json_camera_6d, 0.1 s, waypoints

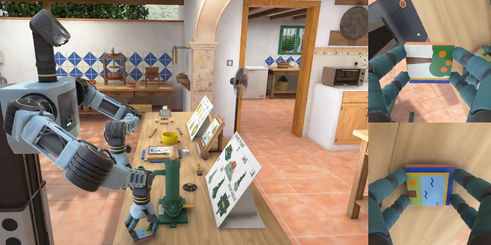R -153 409 1022, -2 96 28, -89 12 -44, 52, tips 19 -34 131, 19 35 131, -19 34 131, -19 -34 131. L -259 239 1097, -2 96 29, 93 12 -34, 52, tips 18 34 131, 19 -35 131, -19 -34 131, -19 34 131. Base. Camera 706, 1 -96 -29
{"right": {"position": [-0.153, 0.409, 1.022], "rotation": [0.459, 0.260, -0.850, -0.888, 0.117, -0.444], "gripper": 0.052, "thumb": [0.019, -0.034, 0.131], "index": [0.019, 0.035, 0.131], "middle": [-0.019, 0.034, 0.131], "ring": [-0.019, -0.034, 0.131]}, "left": {"position": [-0.259, 0.239, 1.097], "rotation": [0.362, -0.261, 0.895, 0.932, 0.120, -0.342], "gripper": 0.052, "thumb": [0.018, 0.034, 0.131], "index": [0.019, -0.035, 0.131], "middle": [-0.019, -0.034, 0.131], "ring": [-0.019, 0.034, 0.131]}, "base": [0.000, 0.000, 0.000]}

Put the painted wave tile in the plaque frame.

{"right": {"position": [-0.152, 0.380, 1.014], "rotation": [0.458, 0.260, -0.850, -0.889, 0.117, -0.444], "gripper": 0.038, "thumb": [0.019, -0.023, 0.129], "index": [0.019, 0.017, 0.128], "middle": [-0.019, 0.017, 0.127], "ring": [-0.019, -0.017, 0.128]}, "left": {"position": [-0.259, 0.239, 1.097], "rotation": [0.362, -0.261, 0.895, 0.932, 0.120, -0.343], "gripper": 0.038, "thumb": [0.018, 0.023, 0.129], "index": [0.019, -0.018, 0.128], "middle": [-0.019, -0.017, 0.128], "ring": [-0.019, 0.017, 0.127]}, "base": [0.000, 0.000, 0.000]}
